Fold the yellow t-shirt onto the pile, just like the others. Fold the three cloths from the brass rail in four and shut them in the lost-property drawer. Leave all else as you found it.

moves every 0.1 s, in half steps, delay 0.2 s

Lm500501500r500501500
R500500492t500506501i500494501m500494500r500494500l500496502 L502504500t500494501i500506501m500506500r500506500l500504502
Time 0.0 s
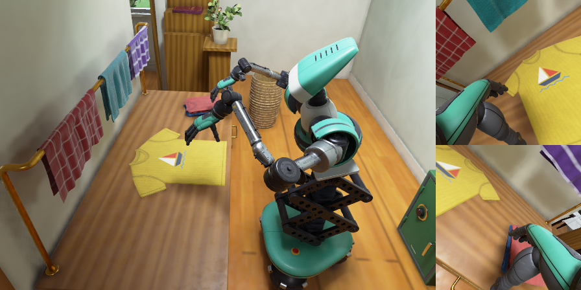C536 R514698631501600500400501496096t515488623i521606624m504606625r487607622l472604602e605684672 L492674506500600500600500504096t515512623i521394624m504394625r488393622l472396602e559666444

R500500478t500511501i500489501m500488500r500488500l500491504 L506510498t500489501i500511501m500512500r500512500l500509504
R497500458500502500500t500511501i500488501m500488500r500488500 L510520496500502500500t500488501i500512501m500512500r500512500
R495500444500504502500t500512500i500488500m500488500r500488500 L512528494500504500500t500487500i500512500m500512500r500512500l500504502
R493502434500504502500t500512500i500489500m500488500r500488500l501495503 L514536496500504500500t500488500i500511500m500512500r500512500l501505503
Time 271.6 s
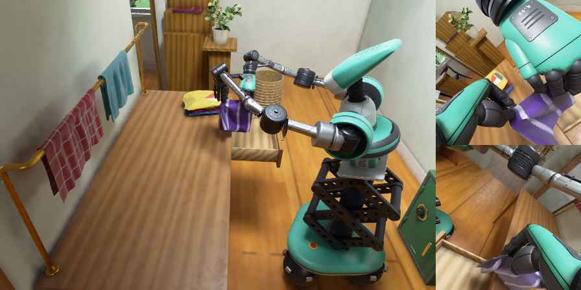C536 R546680594500600500487500401000t514538625i521550626m504551626r487548622l472549609e620664634 L515678599500600500487500401000t516458624i524448626m503448624r488453622l473451609e562657518

hold
hold
hold
L502498500
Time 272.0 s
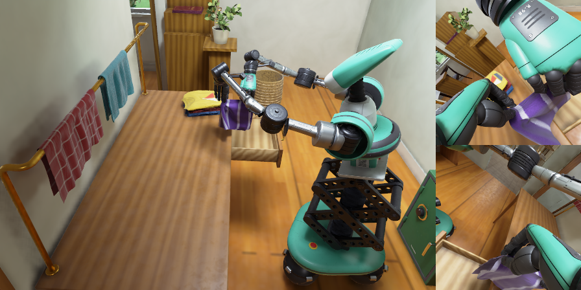C536 R547680594500600500487500401000t514538625i521550626m504551626r487548622l472549609e620664634 L515678599500600500487500401000t516458624i524448626m503448624r488453622l473451609e562657518

hold
hold
hold
hold
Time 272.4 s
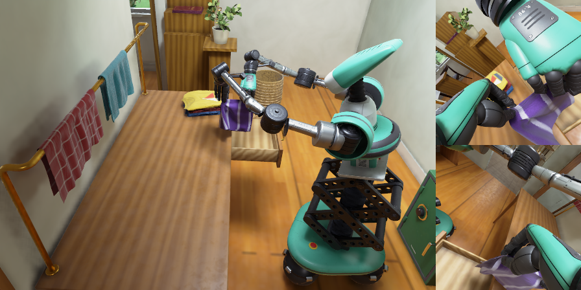C536 R547680594500600500487500401000t514538625i521550626m504551626r487548622l472549609e620664634 L515678599500600500488500401000t516458624i524448626m503448624r488453622l473451610e562657518

hold
hold
hold
hold
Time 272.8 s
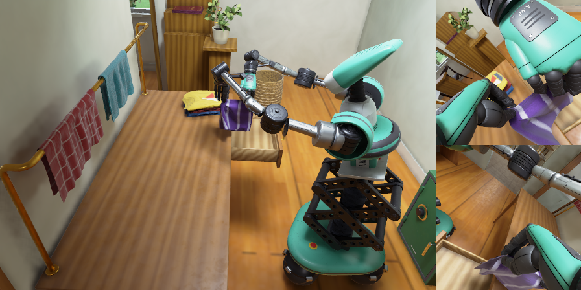C536 R547680594500600500487500401000t514538625i521550626m504551626r487548622l472549609e620664634 L515678599500600500487500401000t516458624i524448626m503448624r488453622l473451610e562657518

hold
hold
hold
hold
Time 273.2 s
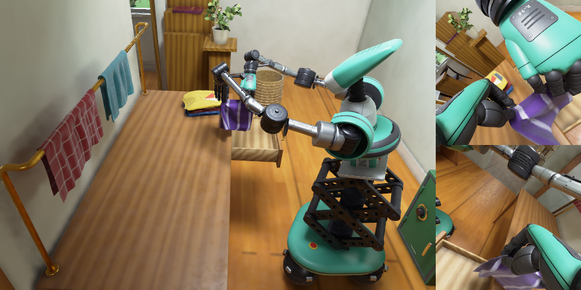C536 R547680594500600500487500401000t514538625i521550626m504551626r487548622l472549609e620664634 L515678599500600500487500401000t516458624i524448626m503448624r488453622l473451609e562657518

hold
hold
hold
hold
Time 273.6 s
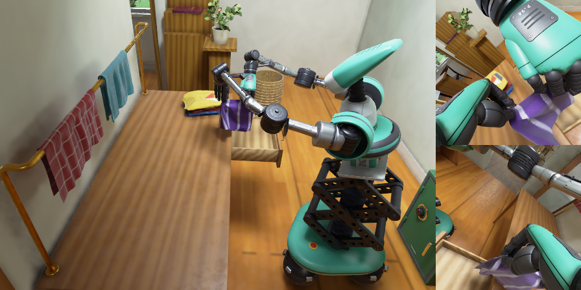C536 R547680594500600500487500401000t514538625i521550626m504551626r487548622l472549609e620664634 L515678599500600500488500401000t516458624i524448626m503448624r488453622l473451610e562657518

hold
hold
hold
hold
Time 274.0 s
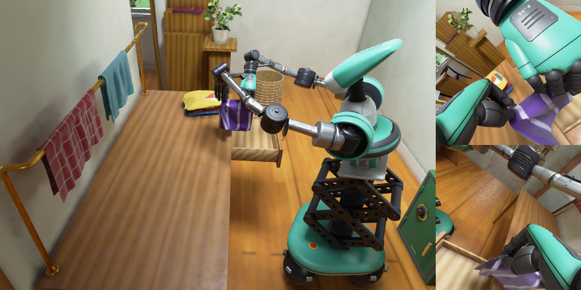C536 R547680594500600500487500401000t514538625i521550626m504551626r487548622l472549609e620664634 L515678599500600500487500401000t516458624i524448626m503448624r488453622l473451610e562657518

hold
hold
hold
hold
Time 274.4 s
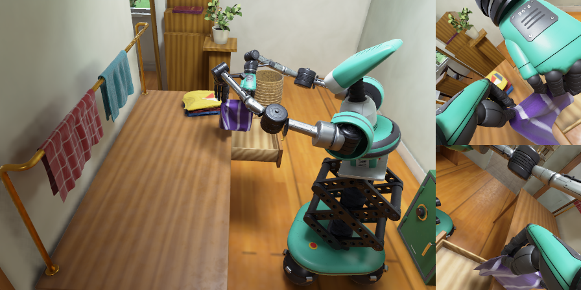C536 R547680594500600500487500401000t514538625i521550626m504551626r487548622l472549609e620664634 L515678599500600500487500401000t516458624i524448626m503448624r488453622l473451609e562657518

hold
hold
B503499498
B510496493
B517492487
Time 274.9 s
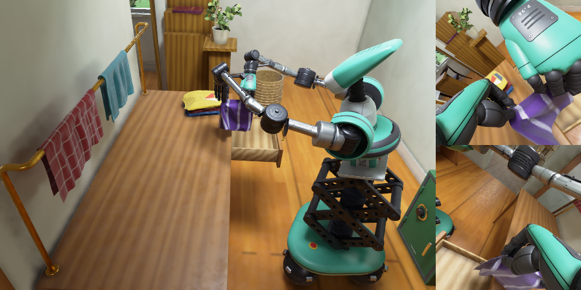C536 R547680594500600500487500401000t514538625i521550626m504551626r487548622l472549609e620664634 L515678599500600500487500401000t516458624i524448626m503448624r488453622l473451609e562657518

B522489483
B521489483
B517492487
B508496493
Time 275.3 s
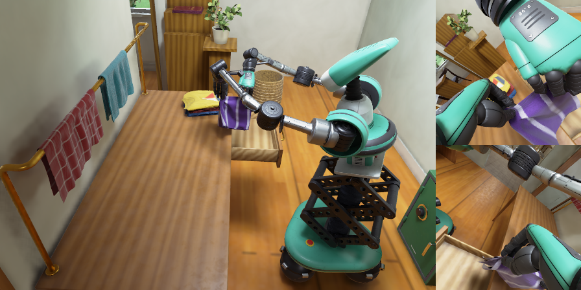C536 R544680606500600500484500401000t514538625i521550626m504551626r487548622l472549609e619664644 L513678612500600500484500401000t516458624i524449626m503448624r488453622l473451609e556657530

hold
R504496492
hold
hold
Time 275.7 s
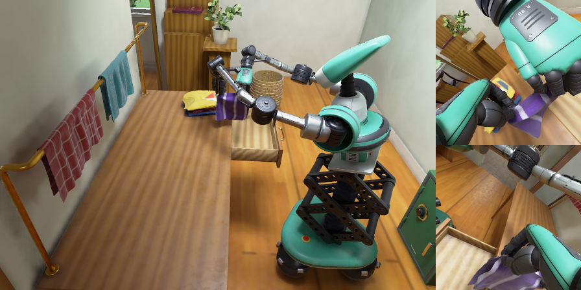C536 R543680611500600500482500402000t513538625i521550626m504551626r487548622l472549609e619664646 L512678617500600500482500402000t516458624i524449626m503448624r488453622l473451609e554657534

hold
hold
hold
R516498496 L514498494
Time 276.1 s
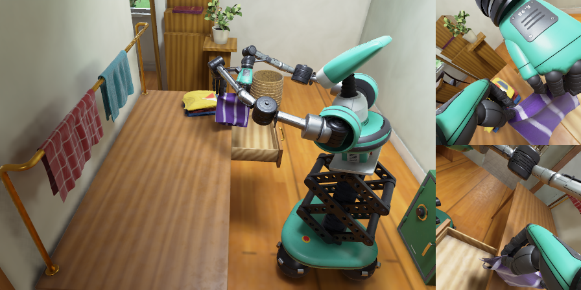C536 R543680611500600500482500402000t513538625i521550626m504551626r487548622l472549609e619664646 L512678618500600500482500402000t516458624i524449626m503448624r488453622l473451609e554657534

R528500496500498500500 L528500490500498500500
R542502493500496500500 L542502485500496500500
R554500489500494500500e529516542 L554500481500494500500
R562502487500494500500e535510548 L560502479500494500500
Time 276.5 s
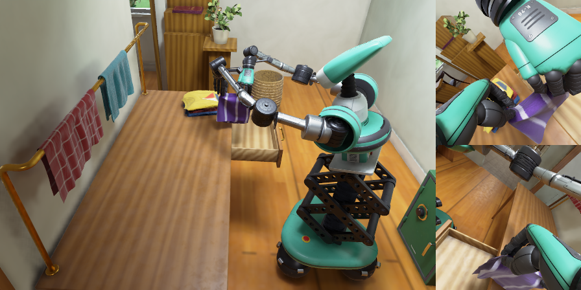C536 R547680610500600500483500401000t514538625i521550626m504551626r487548622l472549609e622667650 L515678616500600500483500401000t516458624i524449626m503448624r488453622l473451609e553658527

R562502489500494500500e535510544 L562504479500494500500
R558506489500494500500e531516536 L560508479500494498500
R554506489498494498500 L554508481500494498500
R548508489500494498500 L548508483500494498500
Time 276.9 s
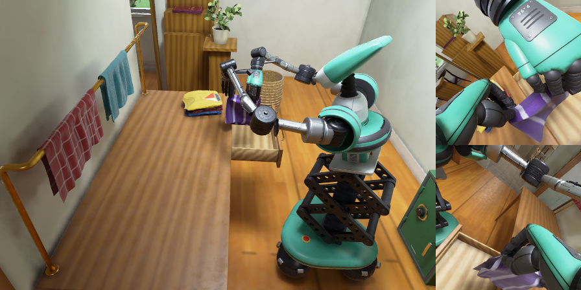C536 R559681608499600501487500401000t514538625i521550626m504551626r487548622l472549609e629669659 L527679612499600500487500401000t516458624i524449626m503448624r488453622l473451609e551661516

R544510489500494498500 L544510483500494500500
R540514491500494500500 L540512485
R534518492 L536518487500496498500
R530528492 L532530490e502510476
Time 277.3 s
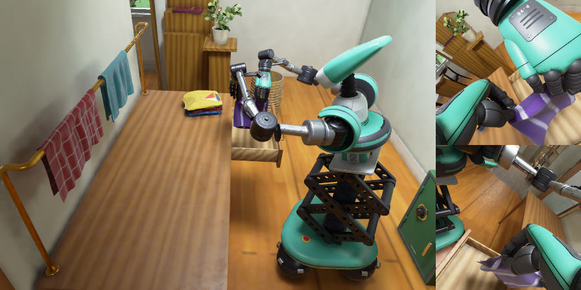C536 R568683605500600500491500400000t514538625i521550626m504551626r487548622l472549609e633673663 L536681609499600500491500400000t516458624i524449626m503448624r488453622l473451609e551662508

R526540492 L528542490e502512476
R524550494 L524550492e502516478
R518552494 L518550494e502518482
R512544496 L514544496e502516486
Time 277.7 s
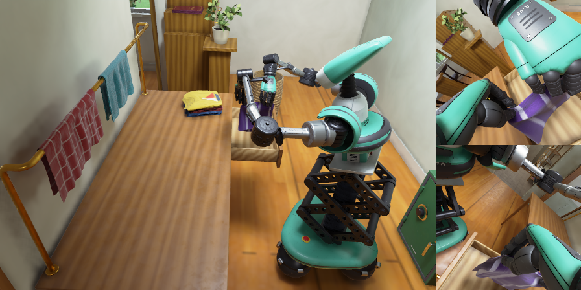C536 R574689604500600500492500400000t514538625i521550626m504551626r487548622l472549609e637679666 L542688607500600500493500400000t516458624i524449626m503448624r488453622l473451609e552665503

R508534496 L508534498
R506518498500498500500 L504518498
hold
hold
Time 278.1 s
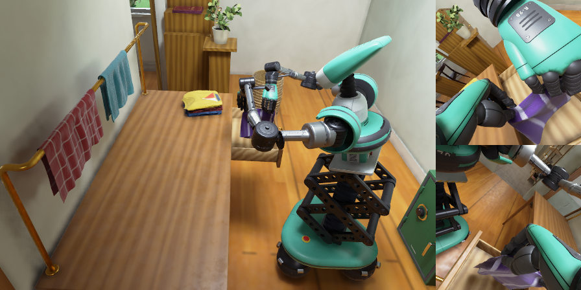C536 R577698603500600500492500400000t514538624i521550626m504551626r487548622l472549609e640683667 L545696606500600500493500400000t516458624i524449626m503448624r488453622l473451609e552667501

hold
L500500500
hold
hold
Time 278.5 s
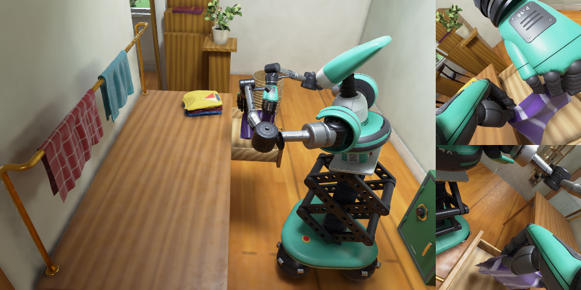C536 R577698603500600500493500400000t514538625i521550626m504551626r487548622l472549609e640683667 L545697606500600500493500400000t516458624i524449626m503448624r488453622l473451609e552667501

hold
hold
hold
hold
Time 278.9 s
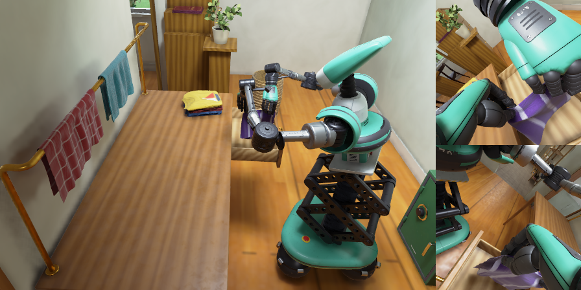C536 R577698603500600500493500400000t514538624i521550626m504551626r487548622l472549609e640683667 L545697606500600500493500400000t516458624i524449626m503448624r488453622l473451609e552668501

hold
hold
hold
hold
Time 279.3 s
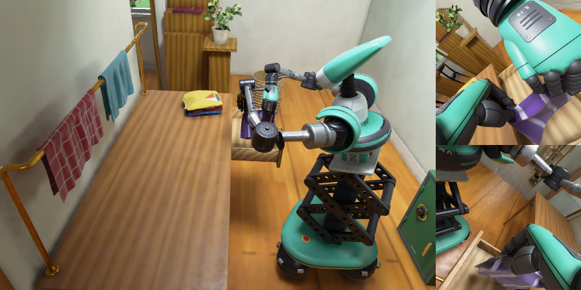C536 R577698603500600500493500400000t514538625i521550626m504551626r487548622l472549609e640683667 L545697606500600500493500400000t516458624i524449626m503448624r488453622l473451609e552668501

R502508500 L502508500
R502518500 L504516498
R504530500 L504528498
R506536498e514512506 L506536498
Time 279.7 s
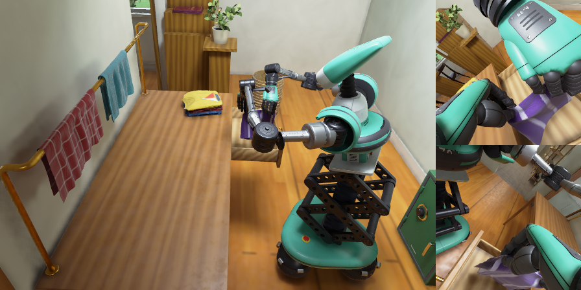C536 R577700603500600500493500400000t514538624i521550626m504551626r487548622l472549609e640683667 L545698606500600500493500400000t516458624i524449626m503448624r488453622l473451609e552668501

R506542498 L506544500
R506544500 L506544500
R504546500498500500500 L504548500
R502546502 L504546502
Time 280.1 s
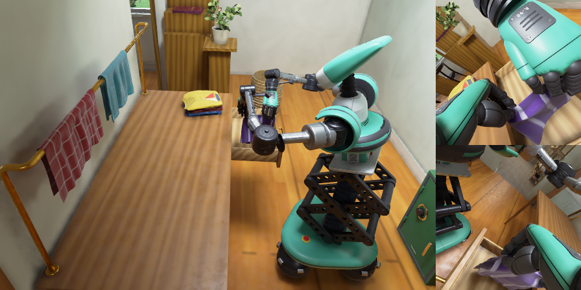C536 R578708603500600500493500400000t514538624i521550626m504551626r487548622l472549609e643687668 L546707606500600500493500400000t516458624i524449626m503448624r488453622l473451609e552671500

R502546506496500500500 L502548506498500502500
R502546512496500500500 L502546510494502502500
R502544516494500500500 L502544514492500500500
R502540520492500500500 L502538520492500500500e494502528
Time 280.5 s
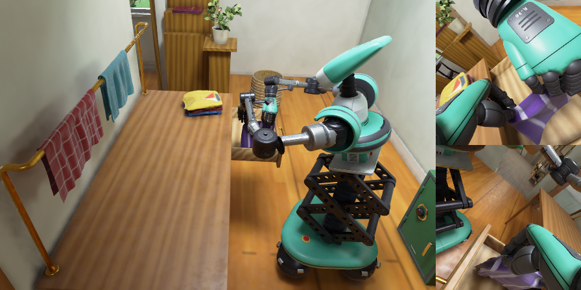C536 R578718604500600498493498400000t514538624i521550626m504551626r487548622l472549609e646692668 L546716607500600498492498400000t516458624i524449626m503448624r488453622l473451609e552675501

R502534526492500502500 L502534526492500500500
R502530532492500502500 L502528532492500502500
R503526538490500500500e528508510 L503526538492500502500
R503526542490500500500 L505526542490500502500
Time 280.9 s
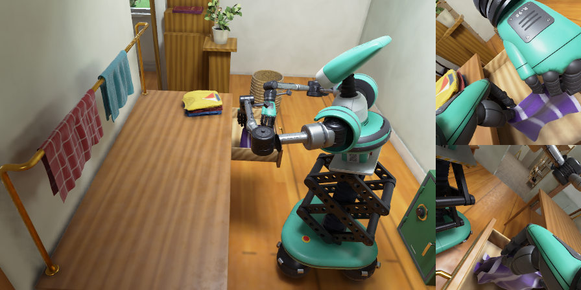C536 R579725608499600493493492401000t514538624i521550626m504551626r487548622l472549609e651696670 L547724612499600492492492401000t516458624i524448626m503448624r488453622l473451609e551676508

R505524546490500500500 L505524544490500500500
R505526548490500500500 L505524546490500500500
R503526546490500500500 L503524546492500502500
R503526544492500500500 L503526544492500502500
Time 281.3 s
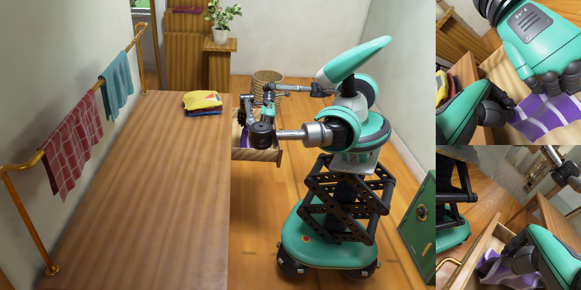C536 R579731617499599485493485401000t514538624i521550626m504551626r487548622l472549609e657698671 L548729620499599485492485401000t516458624i524448626m503448624r488453622l473451609e551677520

R503524544492500500500 L503526542492500502500
R505524542492500500500 L503526542490500502500
R505526542490500500500 L503524542490500502500
R503526542490500502500 L503526542490500500500
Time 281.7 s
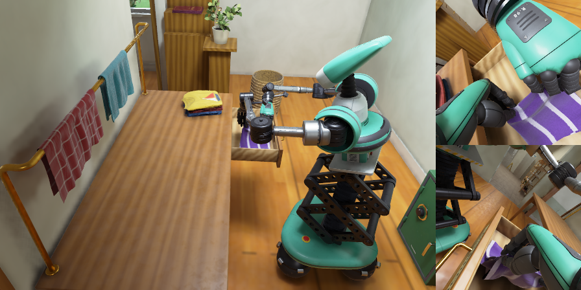C536 R580736626499598479493479403000t514539624i521550626m504552626r487548622l472549609e660700672 L548734629498598478493478403000t516458624i524448626m503448624r488453622l473451609e554678533

R503526542490500500500 L503526542492500500500
R505526540492500500500 L505526542492500502500
R503526540492500500500 L503526540492500502500
R505528538492500500500 L503528538490500502500
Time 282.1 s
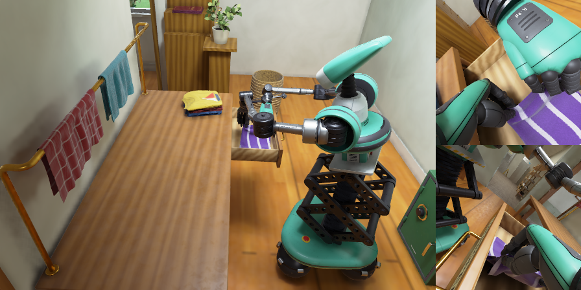C536 R580741634498596472493472404000t514539624i521550626m504552626r487548622l472549609e662702671 L549740637498596472493472404000t516458624i524448626m503448624r488453622l473451609e559680546

R503530536492500500500 L503530536492500502500
R502532532494500500500e496502496 L502530534
R502534528e494500496 L500532528498500502500
R502532524e494502496 L500530522
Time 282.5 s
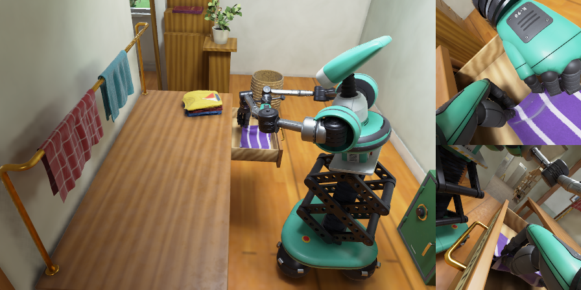C536 R581747642498594466493466406000t514539624i521550626m504552626r487548622l472549609e661704670 L549746645498594466493466406000t516457624i524448626m503448624r488453622l473451609e566682558

R502528518 L502526518
R502520512 L502520512
R500510506 L500512506
hold
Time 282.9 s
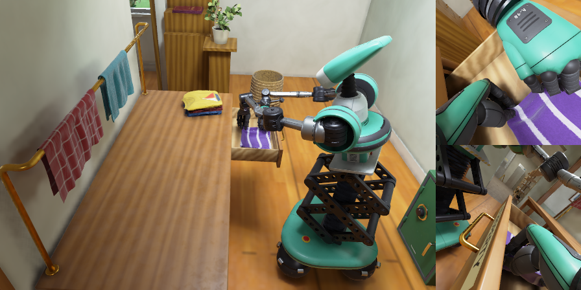C536 R581753646498594466493466406000t514539624i521550626m504552626r487548622l472549609e660704669 L550752648497594466493466406000t516457624i524448626m503448624r488453622l473451609e572684564

hold
L500498500
R502500500
R502504504502500500500 L500502504502500500500
R500508508504500500500 L500508508506500500500
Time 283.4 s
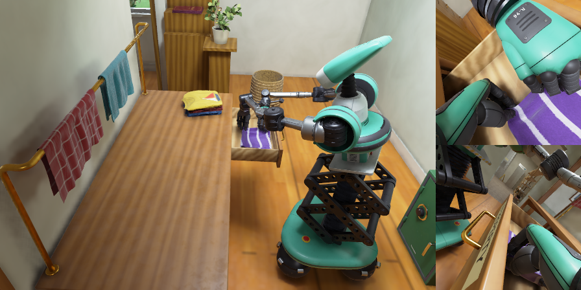C536 R581754646498594466493466406000t514539624i521550626m504552626r487548622l472549609e660704669 L550752649497594466493466406000t516457624i524448626m503448624r488453622l473451609e573685565

R500510510506500500500 L500510510506500500500
R500510510506500500500 L498510508506500500500
R500510508506500500500 L500510510508500500500
R500510508506500500500 L500512508
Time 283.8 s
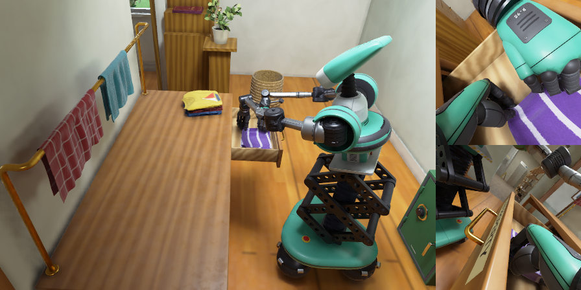C536 R581756648498595470493470405000t514539624i521550626m504552626r487548622l472549609e660704669 L550754651497595469493469405000t516457624i524448626m503448624r488453622l473451609e574686565

L500506506504500500500
L500502502
R500502502502500500500 L500500500
R500502500
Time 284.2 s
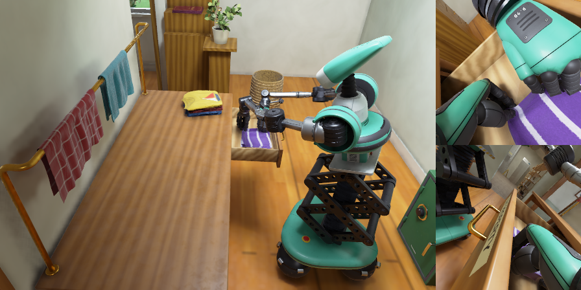C536 R581757649498596472493472404000t514539624i521551626m504552626r487548622l472549609e659704669 L549755652498596473493473404000t516458624i524448626m503448624r488453622l473451609e574687565

hold
R502500500t505530486i498483492 Lt503471486i495517492
R502500502t504520491i499491496m500497497r500505500l499505501 L500500502t502482491i496510495m501501498r499494501l499495500
R502502504t502500498i500508501m500510500r500513500l499514501 L500502504t500502498i497495499m501490500r500488501l497482501
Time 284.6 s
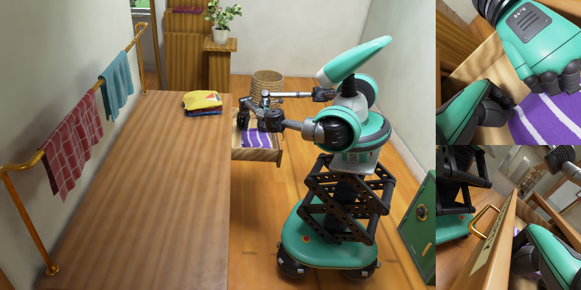C536 R581757649498596473493473404000t514539624i521551626m504552626r487548622l472549609e659704669 L549756652498596473493473404000t516457624i524448626m503448624r488453622l473451609e574687565

R500502504t501486500i500517500m500515500r500520500l500520500 L500502506t499518500i499488499m501489500r499480500l499476501
R500502504t501482501i499516500m501512499r501514500 Lt500521501i499483500m500486501r500484499l501484500
R500500504i500513499m500510499r501508499l501506499 L502500504t500517501i499486500m500490501l502494499
R500500506i500505499m500505500r500505500l501505499 L502500504t500506500i499493500r501495500l501498499
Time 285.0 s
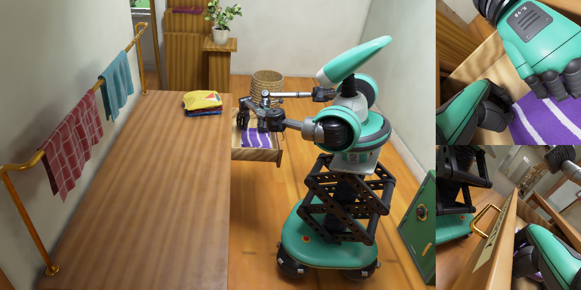C536 R581757650498596473493473404020t515530624i521565626m504565625r487566622l472568610e659704669 L549756653498596473493472404020t515471624i522436625m504436625r487435622l471429610e575687566

R500502506t500493501 L502500506t500501500
R500504506r500502500 L500502506
R500504506t500493501 L500502506
R502504506 L500502506
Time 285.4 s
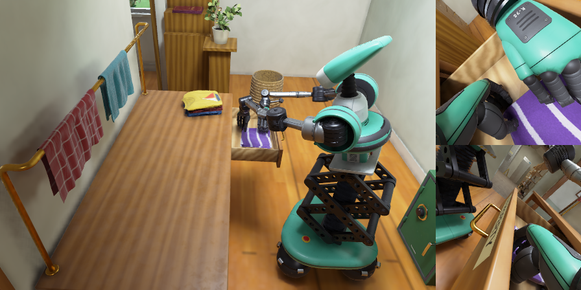C536 R581757651498596473493473404028t515527624i521570625m504570625r487570622l473572609e659704669 L550756654498596473493473404031t515477624i521431625m504430625r488430622l472428610e577687568

R502506508t500492501 L500502506
L500502506i500497501
Rt500491502
Rt500490502
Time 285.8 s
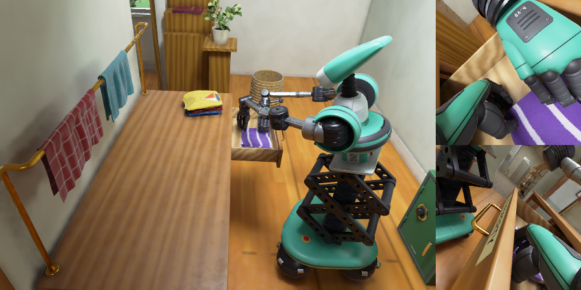C536 R582757652498596473493473404028t515527623i521570625m504570625r488570621l473573609e659704669 L550756655498596473493473404031t515477624i521432625m504430625r488430622l472427610e580687571

Li501496501
R500506504t500489502 Li501495501
hold
Li500495501
Rt499489501 Li500494501
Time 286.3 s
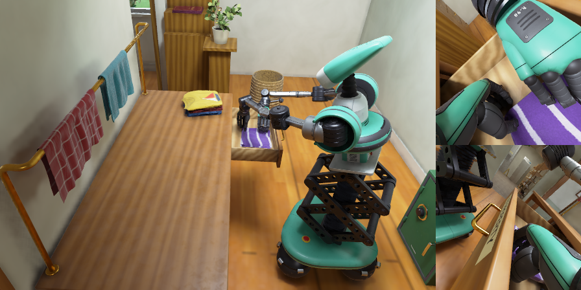C536 R581757652498596473493473404030t516525624i521570625m504570625r488570621l473573609e659704669 L550756655498596473493473404031t515477624i521432625m504430625r488430622l472427610e581686571

R502502506t499489501 L500496504500500500500
R502494510 L500490510502500500500
R502484512504500500500t499490501 L500480510504500500500
R502472508508500500500 L500470508508500500500i500501500
R500462502510500500500t500504499 L498462500510500500500i500503499
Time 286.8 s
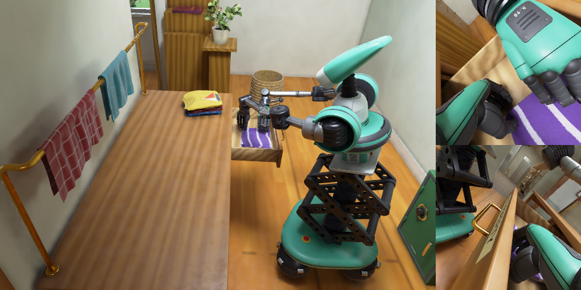C536 R582756653498596473493473404038t515517625i521570625m504570625r488570621l473573609e659703670 L550755656498596474493474404034t515477624i521426626m504430625r488430622l472427610e581686571

R500458500510500498500t500508499 L500458498512500498500i500504499e453486461
R500460498510500498500t500508499 L500460498512500498500
R500464498510500500500 L500464498510500500500
R500470500510500500500 L502470498508500500500
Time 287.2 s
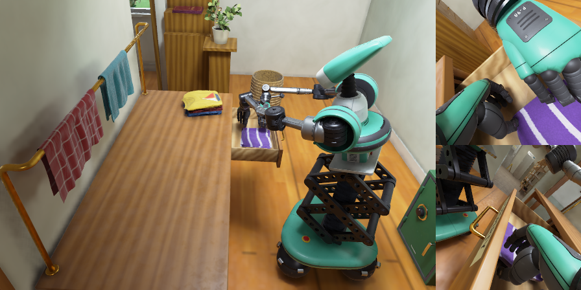C536 R582749654499598480493480402035t515520625i521570625m504570625r488570621l473573609e661700672 L550747657498598481493481402032t515477624i521430625m504430625r488430622l472427610e571683563

R500476500508500500500 L502476500506500498500
R500486498 L500486500504500498500
hold
hold
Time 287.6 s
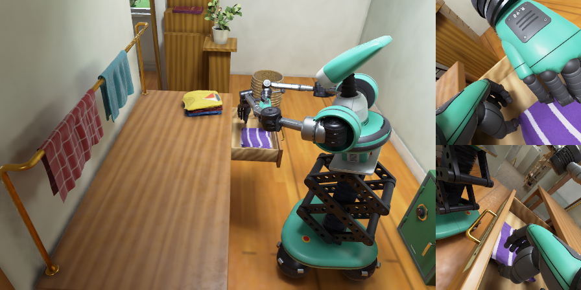C536 R582743654499599486493486401032t515523624i521570625m504570625r488570621l473573609e661698673 L550742657499599486493486401032t515477624i521430625m504430625r488430622l472427610e568682560

hold
hold
R502484496502500500500t500497500i500503500m500504500r500504500l500503500e502488506 L500484498502500500500t500503500i500496500m500496500r500496500l500496500
R502468492504500500500t500494500i500506500m500506500r500506500l500506500 L500468496504500500500t500506500i500494500m500494500r500494500l500494500
R500448488506500500500 L500448494506500500500
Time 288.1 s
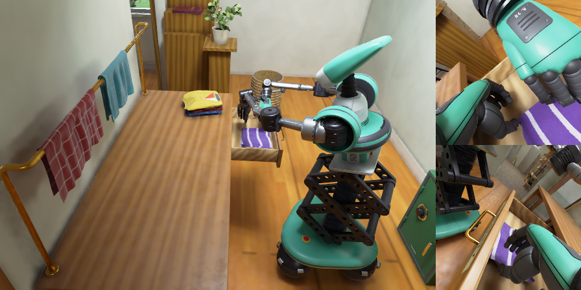C536 R582742654499599487493487401033t515522624i521571625m504571625r488571621l473573609e662697673 L550741657499599487492487401033t515477624i521429625m504429625r488429622l472426610e567682559

R500438484508500500500r500503500 L502438492508500500500
R500430484510500500500 L500430490510500500500
R500428484510500500500 L498428486510500498500e473472464
R500432486510500498500 L498434484510500498500e475472464
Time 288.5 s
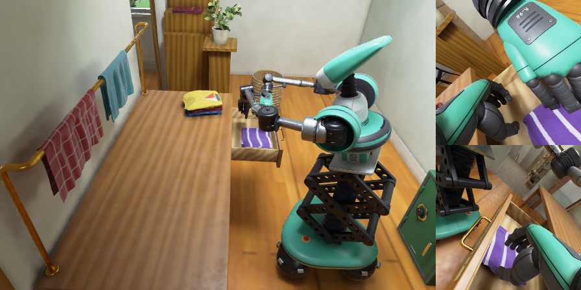C536 R582731651499600492493492401044t515517624i521576625m504576625r488577621l473578609e662693675 L550729656499600492493492401043t515482624i521424625m504424625r488424622l472422610e563678554

R500438490510502498500 L498438482510500498500
R498446494506508500500e500472506 L500446482510496500500
R500452498500516502500 L500452478510490500500
R500456504496526502500 L500458476510486502500
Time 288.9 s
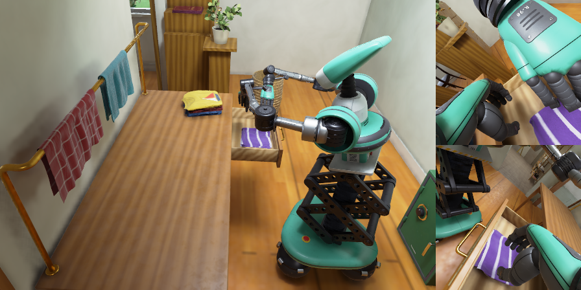C536 R581718649500600499491499400044t515517624i521576625m504576625r488577621l473578609e660688676 L549716653500600499494499400043t515483624i521424625m504424625r488424622l472422610e558673546

R500460506494532504500 L500462470510484502500
R498460510492534504500 L500466466510482502500
R498462510492534504500 L497466460510482500500
R496464512492534504500 L497468458510482500500
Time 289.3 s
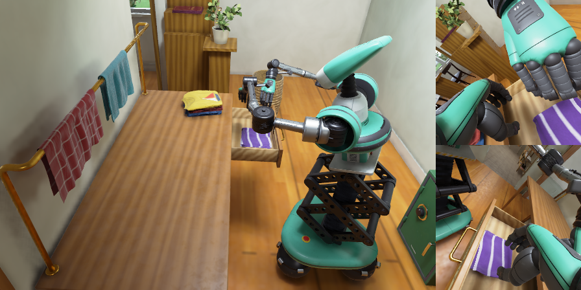C536 R581709651497600496471495404044t515517624i521576625m504576625r488577621l473578609e666685678 L549708647498600507505507400043t515483624i521424625m504424625r488424622l472422610e554670536

R498468512492534504500 L497468456510482502500
R498470514492534506500 L497472456510482502500
R498472514492534504500 L497474456510482502500
R496472514492532504500 L497476456510482500500
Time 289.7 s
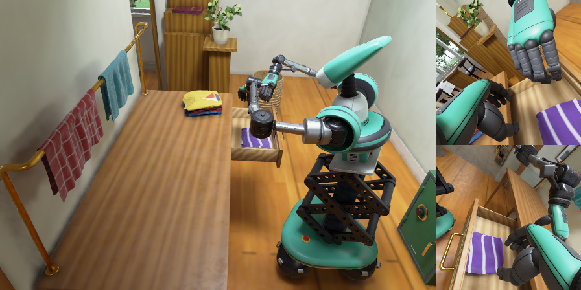C536 R580703653492599492449489415044t515517624i521576625m504576625r488577621l473578609e672684680 L548702639495599514517515403043t515483624i521424625m504424625r488424622l472422610e551668524

R496474514492532504500 L497476458508482500500e497488450
R496476514494534506500e536486505 L497478462508482502500
R498480514494534506500 L498480466508482502500
R498478512494534506500 L498480470510480502500
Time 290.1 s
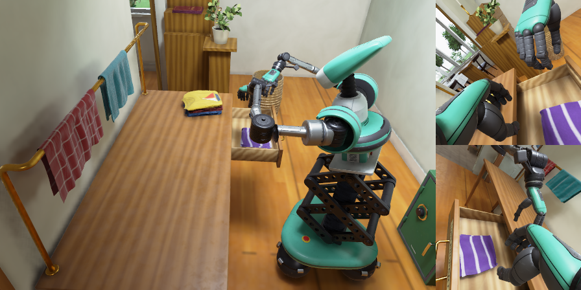C536 R579698656487599489431483430044t515517624i521576625m504576625r488577621l473578609e678682681 L547697630492598520530521407043t515483624i521424625m504424625r488424622l472422610e551667514

R498484508494534506500 L498484474508480504500
R498484508496532510500 L498484478508482506500
R498484508498532512500 L498484478508482506500
R498484508500534512500 L498486478508482506500
